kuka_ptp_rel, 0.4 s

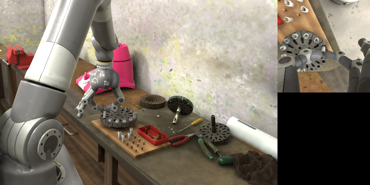R joints -35 29 23 102 -30 61 -115, 387 434 89, 0 0 -100, -95 31 0, 5, tips 0 -16 158, 30 95 176, 0 12 160, -30 104 173. Torso joints 631. Camera -4 -672 611, 41 84 -35, 91 -42 5

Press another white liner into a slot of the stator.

PTP_REL {A1 -0.05, A2 0.54, A3 -0.12, A4 0.53, A5 0.01, A6 -1.23, A7 0.66}
GRIP(0.0)
